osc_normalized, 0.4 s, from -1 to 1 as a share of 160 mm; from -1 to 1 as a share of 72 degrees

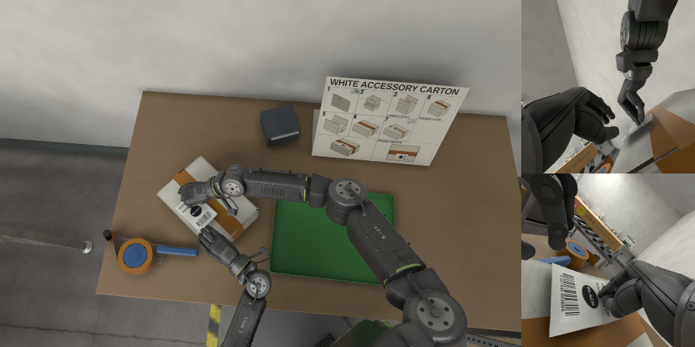R 620 40 116, 16 31 -94, 43 83 35, 0, tips 11 36 100, 19 40 105, 3 40 104, -10 42 102, -23 71 92. L 509 38 153, 82 19 -54, -52 -13 -84, 12, tips 12 -27 104, 18 -52 105, 4 -52 105, -10 -51 102, -23 -54 92. Base. Camera 311 -4 1066, 26 -19 -95, -59 -81 0

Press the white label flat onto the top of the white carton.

[0.000, 0.000, 0.000, 0.000, 0.000, 0.000, 1.00, 0.000, 0.000, 0.000, 0.000, 0.000, 0.000, 0.000, 0.000, 0.000, 0.000, 0.000, 0.000, 0.000, 0.000, 0.000, -0.289, 0.140, 0.247, -0.001, 0.001, -0.002, 0.70, 0.000, 0.000, 0.000, 0.000, 0.000, 0.000, 0.000, 0.000, 0.000, 0.000, 0.000, 0.000, 0.000, 0.000, 0.000, 0.000, 0.000, 0.000]
